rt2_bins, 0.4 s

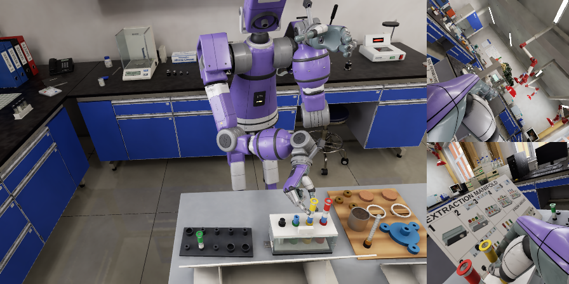R 584 -27 1012, 79 22 -57, 26 -97 -1, 3, tips 15 33 124, 16 58 125, 7 44 63, -10 42 56. L 456 4 1468, 68 -73 7, -73 -68 -4, 96, tips 15 12 123, 21 -106 124, 4 -106 125, -13 -107 122. Base. Camera 1079 -380 1670, -81 13 -58, 20 98 -7

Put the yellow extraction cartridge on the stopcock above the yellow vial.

0 128 128 126 128 128 128 239 126 115 131 126 140 132 128 128 128 128 128 127 128 128 128 128 128 128 0 128 128 128 128 128 128 128 128 128 128 128 128 128 128 128
